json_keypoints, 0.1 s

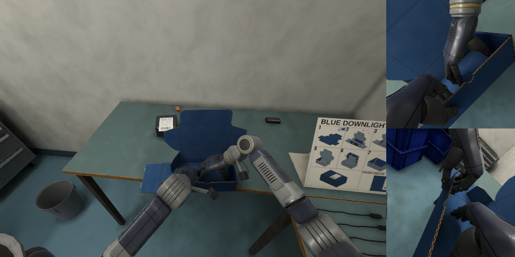R 499 -35 27, 1 -1 -100, -2 100 -1, 96, tips 15 -12 123, 21 104 125, 4 106 125, -12 107 122, -28 102 104. L 438 55 54, 7 -1 -100, -99 7 -7, 0, tips 16 -40 124, 21 -55 125, 4 -52 126, -12 -49 122, -28 -51 109. Base. Camera 117 9 645, 75 8 -66, 11 -99 0
{"right": {"points": [498.4, -33.2, 147.4, 500.0, -92.8, 28.3, 498.3, 23.1, 26.6], "thumb": [15.0, -11.8, 123.0], "index": [20.7, 104.3, 124.7], "middle": [4.0, 105.9, 125.5], "ring": [-12.5, 107.0, 121.5], "little": [-27.7, 102.0, 103.5]}, "left": {"points": [429.2, 56.2, 173.7, 427.7, 56.1, 53.3, 447.6, 54.7, 54.7], "thumb": [15.9, -40.0, 124.5], "index": [20.7, -55.0, 125.4], "middle": [3.6, -51.8, 125.7], "ring": [-12.5, -49.0, 121.6], "little": [-27.6, -50.5, 109.2]}, "base": [0.0, 0.0, 0.000]}

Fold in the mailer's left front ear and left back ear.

{"right": {"points": [498.6, -33.2, 147.3, 500.0, -92.8, 28.2, 498.4, 23.0, 26.5], "thumb": [15.4, -11.0, 123.2], "index": [20.7, 106.0, 124.4], "middle": [4.0, 105.8, 125.5], "ring": [-12.4, 107.0, 121.6], "little": [-28.3, 104.3, 101.9]}, "left": {"points": [429.5, 56.3, 173.7, 427.0, 56.2, 53.2, 448.8, 54.7, 54.7], "thumb": [15.9, -38.0, 124.5], "index": [20.7, -58.0, 125.4], "middle": [3.6, -54.8, 125.7], "ring": [-12.5, -52.0, 121.6], "little": [-27.6, -53.5, 109.2]}}
